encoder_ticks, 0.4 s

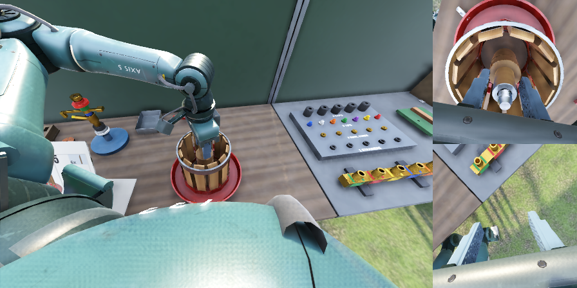R joints 131 93 -102 127 -83 101 34, 338 -391 312, 27 0 -96, 0 -100 0, 66. L joints 104 49 -104 129 -85 82 35, 343 165 185, 1 0 -100, 68 73 1, 44. Torso joints 392. Base. Head 22 50. Camera 100 28 534, 59 24 -77, 37 -93 0
3538,3109,884,3488,1102,3202,2438,66,3231,2610,864,3516,1077,2979,2449,44,392,0,0,2048,2295,2621

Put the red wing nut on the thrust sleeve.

3538,3109,885,3488,1102,3202,2438,66,3260,2615,892,3511,1123,3009,2439,44,392,0,0,2048,2295,2620
